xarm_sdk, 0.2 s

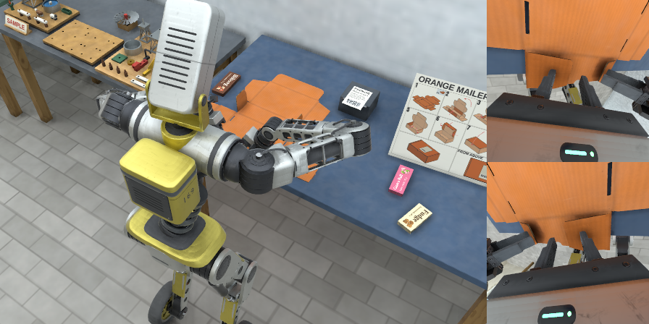R 336 -26 43, 3 46 -89, -5 -88 -46, 46. L 343 95 43, -3 -47 -88, -5 -88 47, 46. Base. Camera -628 -593 1285, 56 34 -75, 51 -86 -1
right.set_servo_cartesian([336.2, -25.7, 42.5, -152.4, 0.0, -3.2])
right.set_gripper_position(355)
left.set_servo_cartesian([343.2, 94.8, 42.5, 152.1, 0.1, -3.1])
left.set_gripper_position(355)
base.move(0.0, 0.0, 0.0)

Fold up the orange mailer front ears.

right.set_servo_cartesian([336.1, -28.2, 85.3, -161.6, 0.0, -3.2])
left.set_servo_cartesian([343.4, 97.2, 84.3, 161.3, 0.1, -3.1])
